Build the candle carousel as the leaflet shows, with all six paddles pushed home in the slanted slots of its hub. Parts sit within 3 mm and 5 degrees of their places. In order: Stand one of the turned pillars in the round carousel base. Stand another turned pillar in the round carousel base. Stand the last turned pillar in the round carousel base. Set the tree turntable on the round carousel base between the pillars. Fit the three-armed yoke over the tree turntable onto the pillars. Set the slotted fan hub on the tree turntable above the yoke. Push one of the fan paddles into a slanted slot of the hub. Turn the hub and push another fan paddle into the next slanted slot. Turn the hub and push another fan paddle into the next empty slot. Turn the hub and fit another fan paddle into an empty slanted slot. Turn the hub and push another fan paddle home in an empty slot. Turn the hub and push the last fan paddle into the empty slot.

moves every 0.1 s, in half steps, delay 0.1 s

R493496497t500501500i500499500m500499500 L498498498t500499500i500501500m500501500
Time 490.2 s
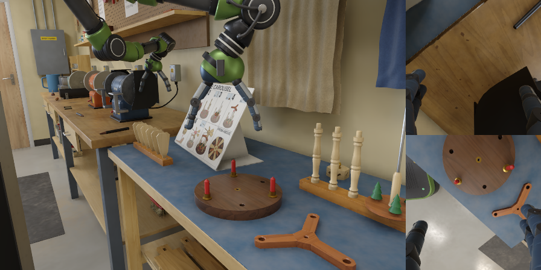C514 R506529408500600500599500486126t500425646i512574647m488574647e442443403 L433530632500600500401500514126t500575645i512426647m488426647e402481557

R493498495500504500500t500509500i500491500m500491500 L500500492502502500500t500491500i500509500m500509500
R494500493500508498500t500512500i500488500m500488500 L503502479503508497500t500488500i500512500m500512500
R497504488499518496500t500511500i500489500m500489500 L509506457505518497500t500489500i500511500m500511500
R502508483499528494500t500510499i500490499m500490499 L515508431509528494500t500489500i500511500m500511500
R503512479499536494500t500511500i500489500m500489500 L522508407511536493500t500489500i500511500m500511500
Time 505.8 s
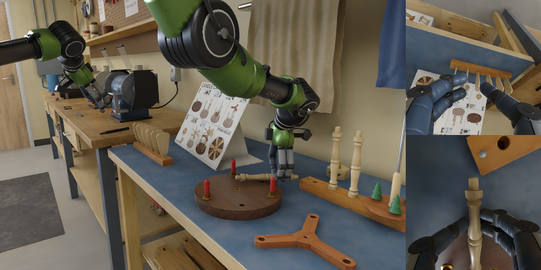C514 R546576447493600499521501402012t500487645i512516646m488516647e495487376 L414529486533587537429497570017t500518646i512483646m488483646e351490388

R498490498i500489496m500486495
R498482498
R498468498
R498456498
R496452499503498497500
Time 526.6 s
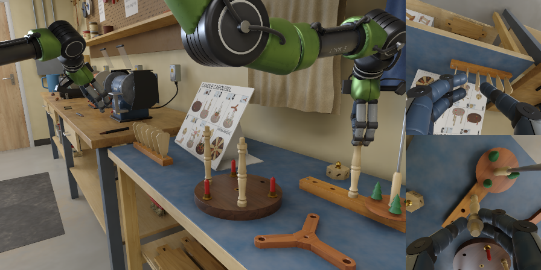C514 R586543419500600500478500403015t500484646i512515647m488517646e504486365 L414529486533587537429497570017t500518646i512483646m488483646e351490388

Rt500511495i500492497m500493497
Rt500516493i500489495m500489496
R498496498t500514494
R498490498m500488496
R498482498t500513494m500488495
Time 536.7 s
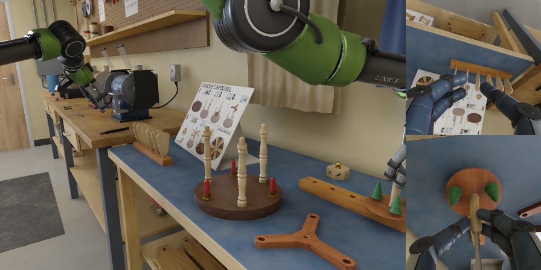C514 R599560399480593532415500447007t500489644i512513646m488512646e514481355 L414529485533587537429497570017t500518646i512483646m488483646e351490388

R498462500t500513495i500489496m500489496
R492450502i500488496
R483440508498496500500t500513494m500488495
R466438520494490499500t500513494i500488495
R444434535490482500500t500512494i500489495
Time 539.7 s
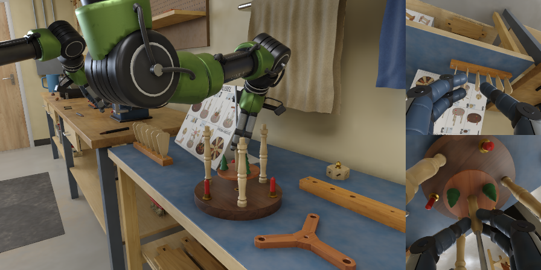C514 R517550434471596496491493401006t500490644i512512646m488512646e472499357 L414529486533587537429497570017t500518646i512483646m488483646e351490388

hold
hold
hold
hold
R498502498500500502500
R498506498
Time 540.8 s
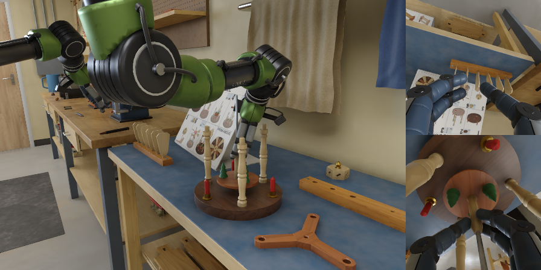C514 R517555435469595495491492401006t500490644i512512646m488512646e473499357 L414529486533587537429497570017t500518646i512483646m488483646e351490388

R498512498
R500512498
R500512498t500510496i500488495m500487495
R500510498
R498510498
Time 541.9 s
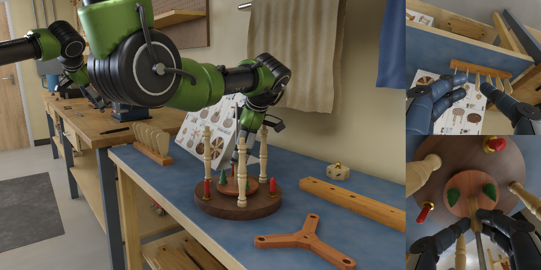C514 R517560434469595495491492401006t500489645i512512646m488512646e473498358 L414529486533587537429497570017t500518646i512483646m488483646e351490388

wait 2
Rt500509497i500491496m500490496
Rt500504498i500496498m500495498
Rt500499500i500501500m500501500
Rt500498500i500502500m500502500
Rt500497500i500503500m500503500
Rt500496500i500504500m500504500
Rt500491500i500509500m500508500
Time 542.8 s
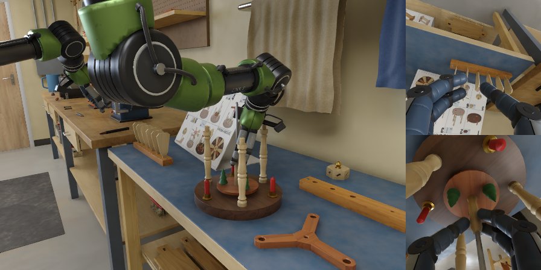C514 R517560435469595496491492401010t500486645i512514646m488514647e473498358 L414529486533587537429497570017t500518646i512483646m488483646e351490388

Ri500507500
hold
Rm500502500
hold
R504492499
R515482501
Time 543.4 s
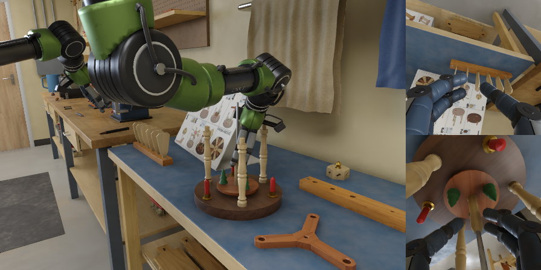C514 R517560434469595495491492401027t500478645i512521646m488522647e473498358 L414529486533587537429497570017t500518646i512483646m488483646e351490388

R525466502
R531452503
R530440503
R525432502
R521428501
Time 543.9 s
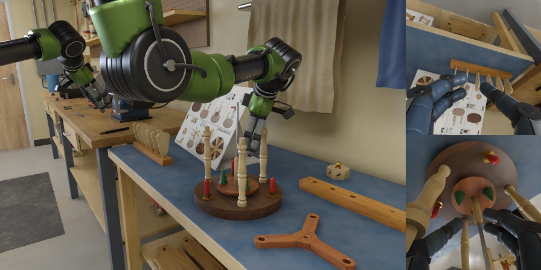C514 R523550435469595496491493401027t500478645i512522646m488522647e476497360 L414529486533587537429497570017t500518646i512483646m488483646e351490388

R519426502
R517426502
R516428500
R521440491500504500500
R524460478498510498500
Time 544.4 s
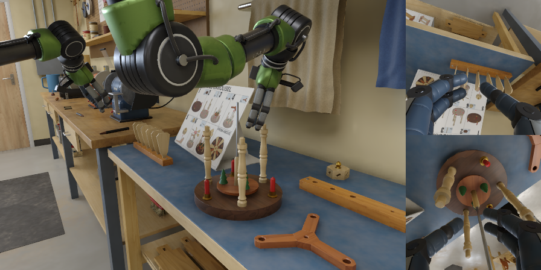C514 R528534436470595496490493401027t500478645i512522646m488522647e480496363 L414529486533587537429497570017t500518646i512483646m488483646e351490388

R528496451497520495500
R532530425496530491500
R535556404495538487500
R536566397494542485500
R534568396494542485500
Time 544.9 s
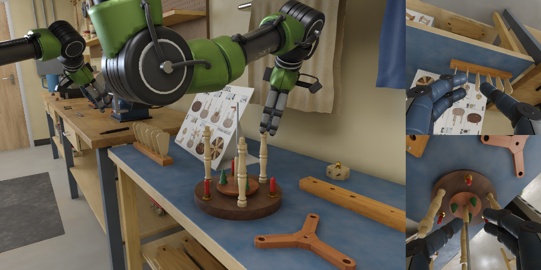C514 R535537422475597499470491405027t500478645i512522646m488522647e477498357 L414529486533587537429497570017t500518646i512483646m488483646e351490388

R534566396494542485500
R534564396494542485500
R533564394494544483500
R531564392494544483500
R529562393494542483500
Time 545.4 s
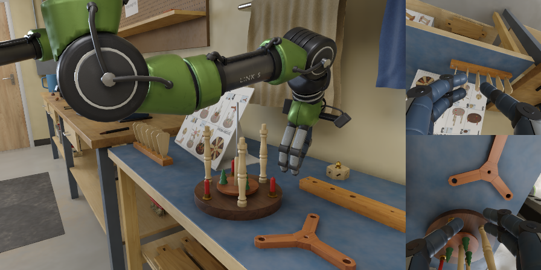C514 R544553398486599502438493422027t500478645i512522646m488522647e464500346 L414529486533587537429497570017t500518646i512483646m488483646e351490388

R527560395494540483500
R524558400494540483500
R520546417494534485500
R513534440495524489500
R508518465496514493500
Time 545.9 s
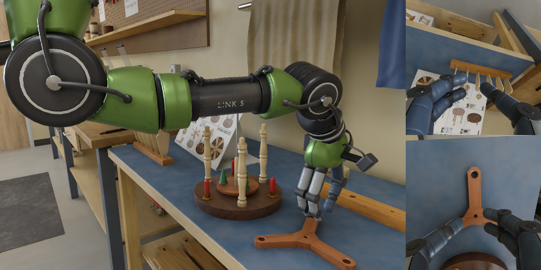C514 R550565376498600501417499444027t500478645i512522646m488522647e454501342 L414529485533587537429497570017t500518646i512483646m488483646e351490388

hold
hold
hold
hold
hold
R498520500t500493501i500507501m500506500
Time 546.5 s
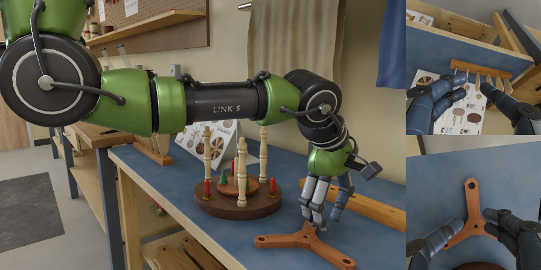C514 R551567373500600500415500448027t500478645i512522646m488522647e453501341 L414529486533587537429497570017t500518646i512483646m488483646e351490388

R498538500t500491501i500508501m500508500
R498550500
R500550500t500496500i500504500
R500548498
R500542498
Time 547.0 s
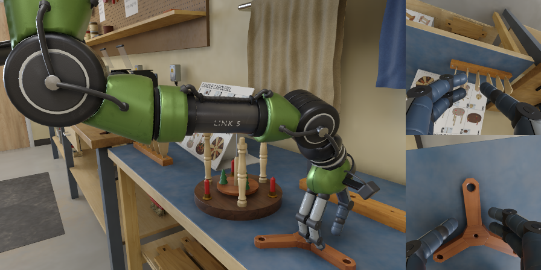C514 R551575373500600500415500448043t500469646i512529647m488529647e454501342 L414529486533587537429497570017t500518646i512483646m488483646e351490388

R498532498
R498520500
R498510500
hold
hold
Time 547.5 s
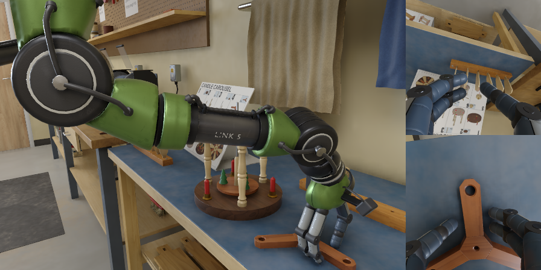C514 R551582373500600500415500448044t500469646i512530647m488530647e456501342 L414529486533587537429497570017t500518646i512483646m488483646e351490388

hold
Rt500505500i500495500m500495500
hold
Rt500505500i500495500m500495500
Rt500505500i500495500m500495500
Rt500505500i500495500m500495500
Rt500506500i500495500m500495500
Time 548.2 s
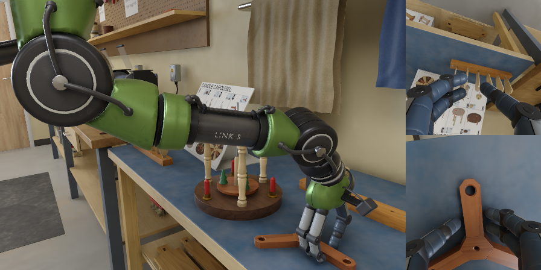C514 R551582373500600500415500447033t500474646i512524647m488524647e456501342 L414529486533587537429497570017t500518646i512483646m488483646e351490388

Rt500505500i500495500m500495500
Rt500505500i500495500m500495500
Rt500503500i500494500m500494500
R500500498500500502500t500505498i500496499m500496499
Rt500513494i500491496m500491496
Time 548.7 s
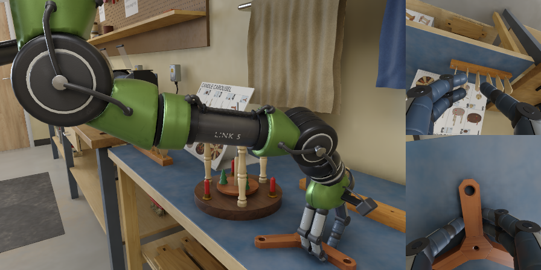C514 R551582373500600500415500447022t500480646i512519647m488519647e456501342 L414529486533587537429497570017t500518646i512483646m488483646e351490388

Rt500521491i500486494m500486494
R498496500t500522490i500484493m500484493
R498488500
R498476500
R498462500t500520492
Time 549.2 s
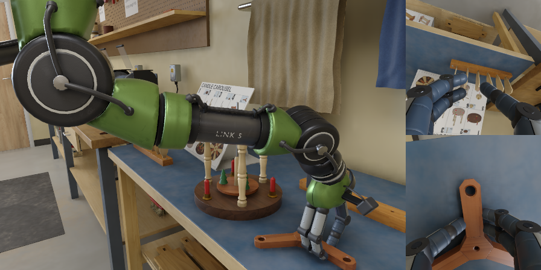C514 R551581373499600500415499448019t500482645i512518646m488518646e456501342 L414529486533587537429497570017t500518646i512483646m488483646e351490388

R498450509500494500500i500483494m500483494
R501440520500488500500
R500434537500478500500
R500432553500470500500
R499430568500462500500
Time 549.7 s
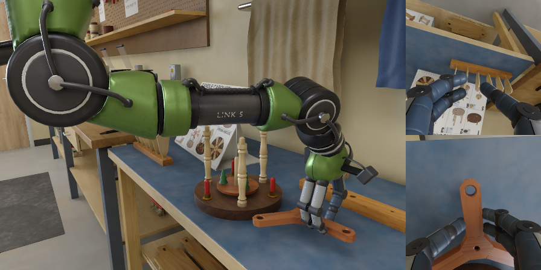C514 R551569378500600500420500440019t500482645i512518646m488519647e455501342 L414529485533587537429497570017t500518646i512483646m488483646e351490388

R497428575500456500500
R495428575500454500500
R495426575502454502500
R492426574502456502500
R490424572502456502500
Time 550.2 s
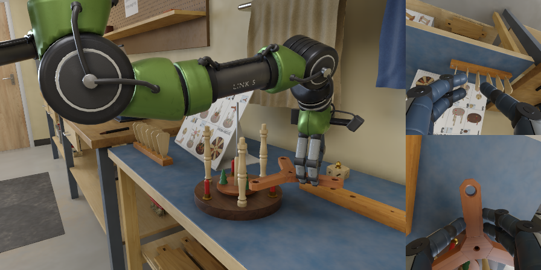C514 R550553395500600499445500416019t500482645i512518646m488519647e461501344 L414529486533587537429497570017t500518646i512483646m488483646e351490388

R488424573500454502500
R487422571500454502500
R490422572502454500500
R488422573502454500500
R488420573502454502500
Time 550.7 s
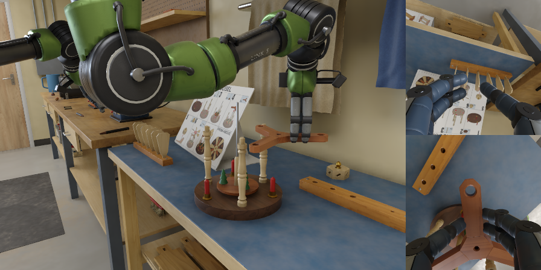C514 R548535412501600500479500402019t500482645i512518646m488519647e471500350 L414529486533587537429497570017t500518646i512483646m488483646e351490388

R486418573500456502500
R485420571500456502500
R480424566502456502500
R471434554502454502500
R458444538500454502500
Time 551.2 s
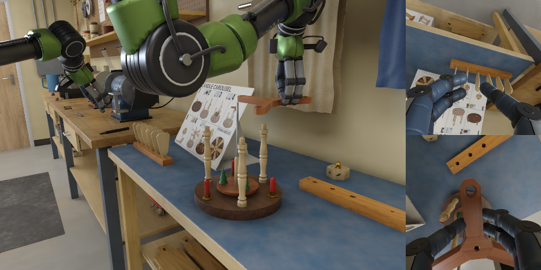C514 R545519427500600500511500401019t500482645i512518646m488519647e483496361 L414529486533587537429497570017t500518646i512483646m488483646e351490388

R449458526500454500500
R440470516500456500500
R445488509500462500500
R456510504498474500500
R474522502500484500500
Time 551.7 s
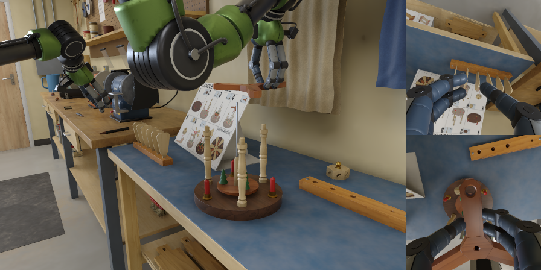C514 R534510433500600500545500411019t500482645i512518646m488519647e484494366 L414529486533587537429497570017t500518646i512483646m488483646e351490388

R488526501
R496520499
R498512498
R500504498t500519492i500483493m500482493
hold
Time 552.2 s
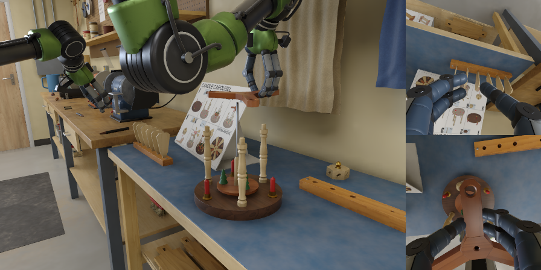C514 R530515434500600500551500414019t500482645i512518646m488519647e482495365 L414529486533587537429497570017t500518646i512483646m488483646e351490388

hold
hold
R496498501498500500500
R493500504
R491500506498500500500
R490500509498500500500
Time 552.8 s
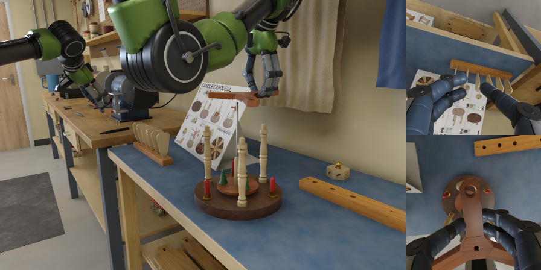C514 R530515434500600500551500414019t500482645i512518646m488518647e482495365 L414529486533587537429497570017t500518646i512483646m488483646e351490388

R490500509498500500500
R490500509498500500500
R490500509498500500500
R488500509498500500500
R488500509498500500500
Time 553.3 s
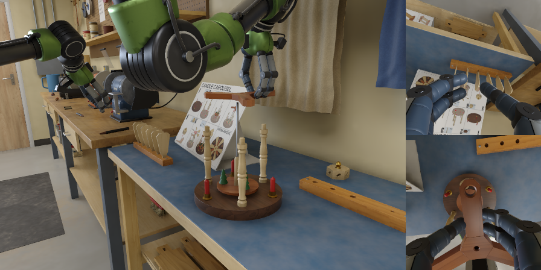C514 R528516436500600498551498414019t500482645i512518646m488518647e482495366 L414529486533587537429497570017t500518646i512483646m488483646e351490388

R490500509498500500500
R491500506498500500500
R491502506498500500500
R491504506498500500500
R495506503
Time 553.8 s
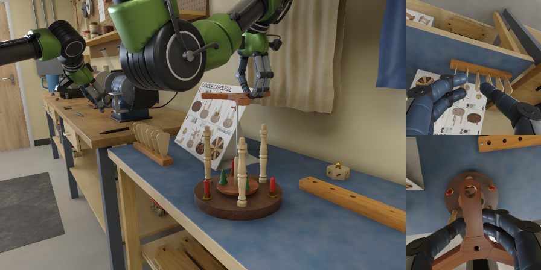C514 R526516438500600496551497414019t500482645i512518646m488518647e481495367 L414529486533587537429497570017t500518646i512483646m488483646e351490388

R496508501
R498510498
R498512498
R500512498
R500512498
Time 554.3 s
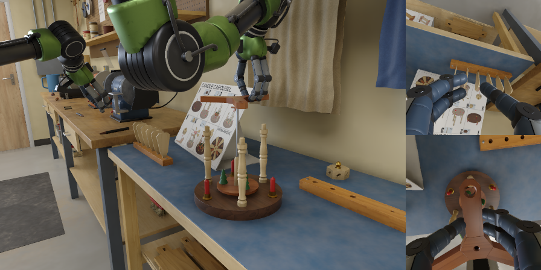C514 R525519439499600496551497414019t500482645i512518646m488518647e481495367 L414529486533587537429497570017t500518646i512483646m488483646e351490388

R500512498t500518493m500482492
R500512498
R498512498
R498512498
R498512498
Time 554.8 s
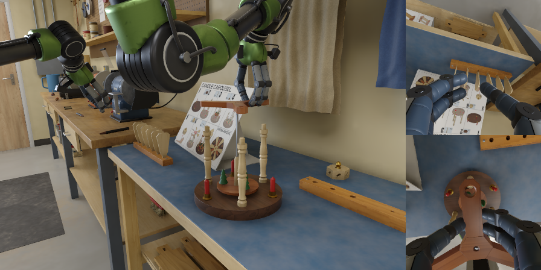C514 R526522439499600496551497414019t500482645i512518646m488518646e480495367 L414529486533587537429497570017t500518646i512483646m488483646e351490388

R500512498
R500512498
R500512498
R500512498
R500512498
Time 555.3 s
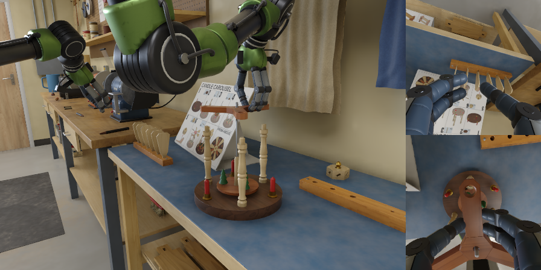C514 R525525439499600496551497414019t500482645i512518646m488518646e480495366 L414529486533587537429497570017t500518646i512483646m488483646e351490388

R500512498
R498512498
R498512498
R498512498
R500510498
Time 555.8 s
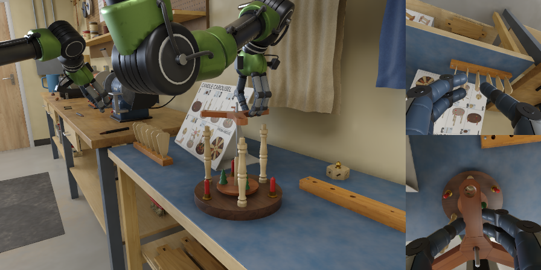C514 R525528439499600496551497414019t500482645i512518646m488518646e479496365 L414529486533587537429497570017t500518646i512483646m488483646e351490388

R500510498
R500512498
R500512498
R500512498
R500512498
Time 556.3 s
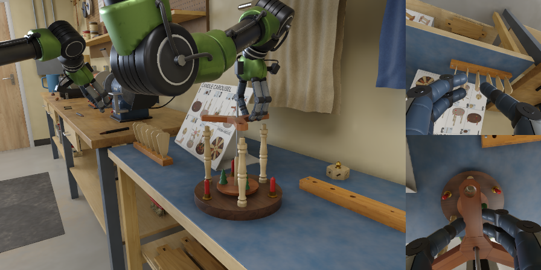C514 R526531439499600496551497414019t500482645i512518646m488518646e479496365 L414529486533587537429497570017t500518646i512483646m488483646e351490388

R498512498
R498512498
R498512498
R500512498
R500512498
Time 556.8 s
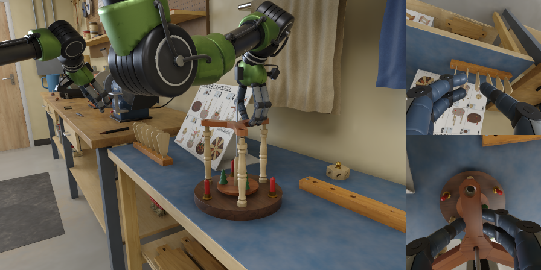C514 R526534439499600496551497414019t500482645i512518646m488518646e478496364 L414529486533587537429497570017t500518646i512483646m488483646e351490388

R500512498
R498512498
R498510498
R498510498
R500508498
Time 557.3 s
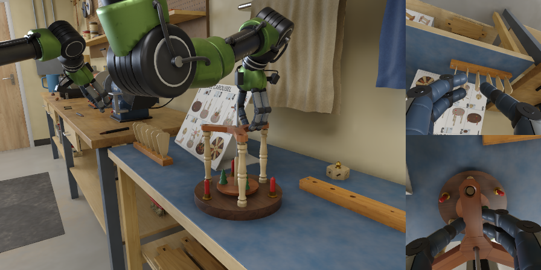C514 R526537439499600496551497414019t500482645i512518646m488518646e478496364 L414529486533587537429497570017t500518646i512483646m488483646e351490388

R500506498
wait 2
Rt500510497i500491497m500491497
Rt500499500i500499500m500499500
Rt500498500i500501500m500501500
Rt500497500i500503500m500502500
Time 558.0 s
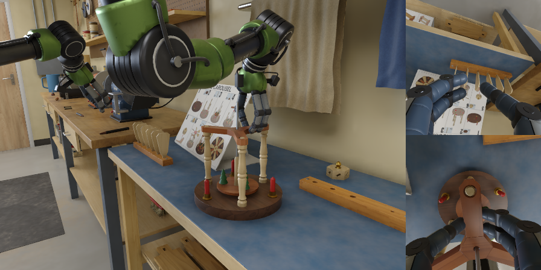C514 R526539439499600496551497414020t500482645i512518646m488519646e478496364 L414529486533587537429497570017t500518646i512483646m488483646e351490388

Rt500497500i500504500m500504500
Rt500493500i500508500m500508500
Rt500493500
hold
hold
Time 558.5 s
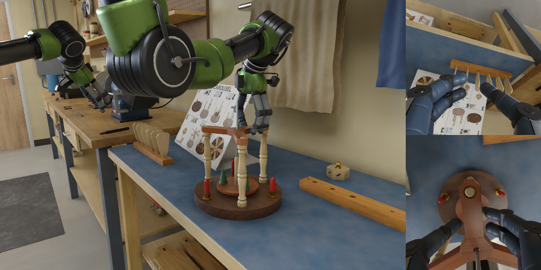C514 R526539439499600496551497414035t500474645i512525646m488525647e478496364 L414529486533587537429497570017t500518646i512483646m488483646e351490388

hold
R500494500
R500486498
R500470498
R500454498
R511448504503500495500
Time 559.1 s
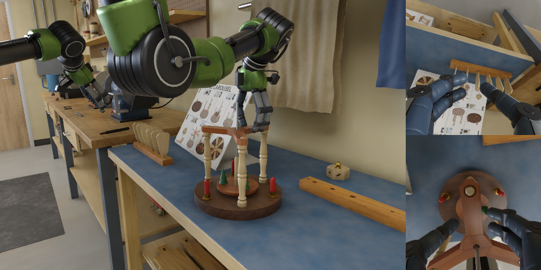C514 R526537439499600496551497414039t500471645i512528646m488528647e478496364 L414529486533587537429497570017t500518646i512483646m488483646e351490388

R533454511508498490500
R562470519514496482500
R590488527521492475500
R608502531526492469500
R616506531527490465500
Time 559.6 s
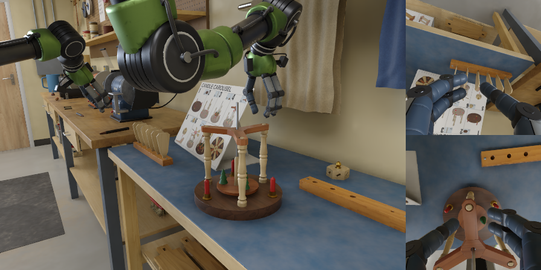C514 R536528443509599504553498415039t500471645i512528646m488528647e482495366 L414529486533587537429497570017t500518646i512483646m488483646e351490388

R616504531527492465500
R614504531529492465500
R612504532528492463500
R612504532528492463500
R610502532526492463500
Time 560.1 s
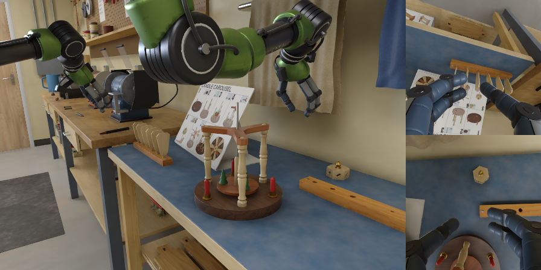C514 R563530451534591526559501419039t500471645i512528646m488528647e489492368 L414529486533587537429497570017t500518646i512483646m488483646e351490388

R605502529525492466500
R587500523521494468500
R563498516517496476500
R535498510511498485500
hold
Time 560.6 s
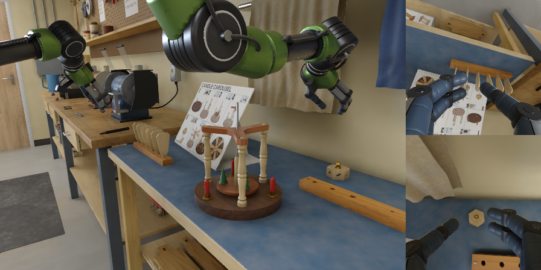C514 R586530458552574543563500423039t500471645i512528646m488528647e497488370 L414529486533587537429497570017t500518646i512483646m488483646e351490388

R504498499
hold
hold
hold
R498502498 L500502498
R498510498e500512500 L498510498e500512502
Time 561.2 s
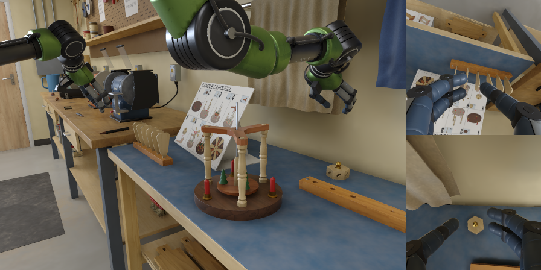C514 R588530459554571545564500423039t500471645i512528646m488528647e498487371 L414529486533587537429497570017t500518646i512483646m488483646e351490388

R498522498e500526500 L498524498e502526502
R498536498e500540500 L498538498e502542502
R498548500e500546500 L498550500e500548502
R498560500e500548502 L500560500e500550500
R498558500e500548500 L498558500e500550500
